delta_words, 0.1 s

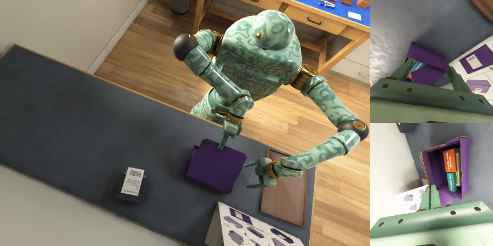R 235 756 216, -24 72 -66, 26 70 67, 2. L 386 860 107, -44 90 -6, -2 -8 -100, 87. Base. Camera 1780, 10 92 38, 99 -10 0

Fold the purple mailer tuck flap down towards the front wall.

R left 1 down 1 tipaway 0 close 2 L left 25 down 14 near 5 tipaway 3 cw 14 tipright 1 open 3 B500500500
